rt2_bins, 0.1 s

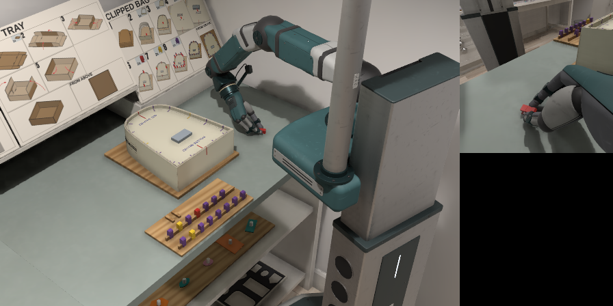R 484 -41 813, -47 -53 -70, -70 71 -7, 0, tips 15 36 124, 16 59 125, 7 43 72. Base. Camera -830 993 1979, 65 -46 -60, -57 -82 1

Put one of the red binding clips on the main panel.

0 128 128 132 128 128 128 255 128 128 128 128 128 128 128 128 128 128 128 128
